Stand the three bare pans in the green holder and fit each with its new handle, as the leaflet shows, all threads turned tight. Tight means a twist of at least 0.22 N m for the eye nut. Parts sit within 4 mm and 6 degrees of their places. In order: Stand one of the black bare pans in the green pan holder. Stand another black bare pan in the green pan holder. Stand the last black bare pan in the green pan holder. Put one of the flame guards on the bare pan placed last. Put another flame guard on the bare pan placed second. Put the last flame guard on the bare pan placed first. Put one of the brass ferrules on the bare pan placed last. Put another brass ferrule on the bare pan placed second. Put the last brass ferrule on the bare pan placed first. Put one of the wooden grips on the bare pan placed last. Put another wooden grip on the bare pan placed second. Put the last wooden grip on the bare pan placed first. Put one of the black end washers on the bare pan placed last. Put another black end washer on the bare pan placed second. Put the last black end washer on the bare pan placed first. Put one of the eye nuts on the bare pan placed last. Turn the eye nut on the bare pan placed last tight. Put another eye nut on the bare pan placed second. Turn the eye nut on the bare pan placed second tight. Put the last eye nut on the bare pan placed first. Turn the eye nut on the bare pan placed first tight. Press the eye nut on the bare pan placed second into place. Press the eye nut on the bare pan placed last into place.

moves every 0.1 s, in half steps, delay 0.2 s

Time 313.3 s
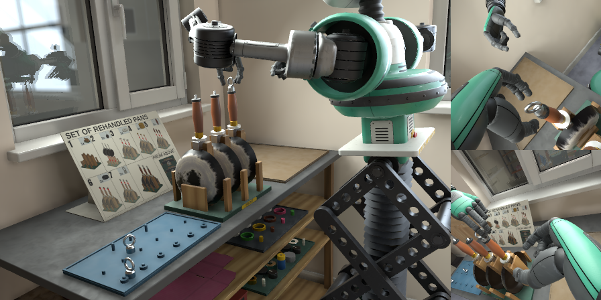C514 R547526619450548427417499556021t514522625i515572626m506543574r490540566l478539559e675504632 L503528592502600503419503441041t515481624i524426626m506425625r490459564l479461559e494500499

hold
L499490498t500499501
L498476497
L490462480500496500500
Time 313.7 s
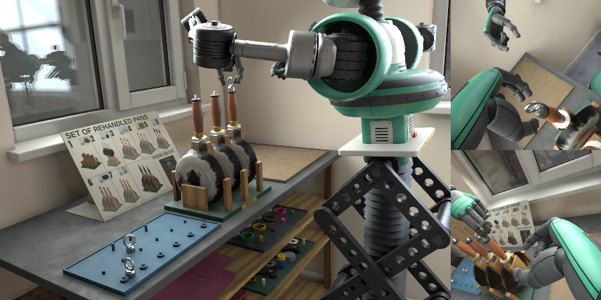C514 R547526619450548427417499556021t514522625i515572626m506543574r490540566l478539559e675504632 L503528592502600503419504441038t515480624i524426626m506427625r490460566l478461559e494500499

L478456459500490500500
L465464432500482500500
L456482414500474500500e496498410
L450496404498470501500e502498396
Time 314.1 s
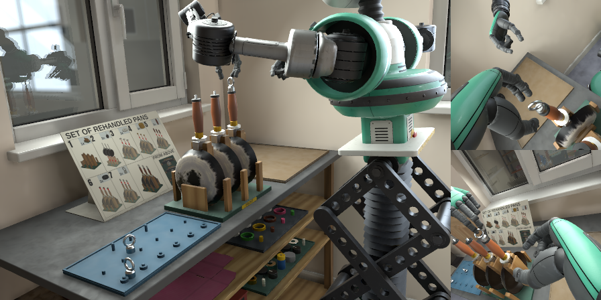C514 R547526619450547427417500556021t514522625i515572626m506543574r490540566l478539559e675504632 L500521588502600503421504438037t515479625i524426626m506427625r490460566l478461559e494498496

L448500402498470501500e507502397
L450504404499470498500e513510403
L451508406499470498500
L451516406497470499500
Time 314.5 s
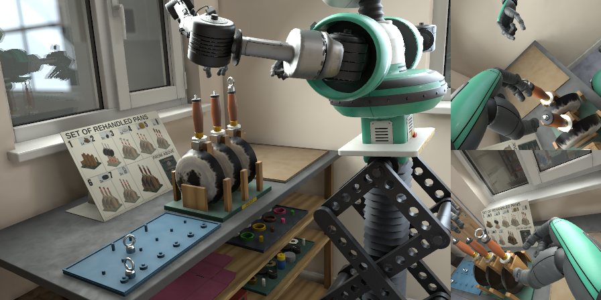C514 R547526619450548427417500556021t514522625i515572626m506543574r490540566l478539559e675505632 L490519569501600503435503424037t515479625i524427626m506427625r490460566l478461559e494498475

L451524406498470501500
L453534409498470501500
L453544413497470499500
L457554419497470499500
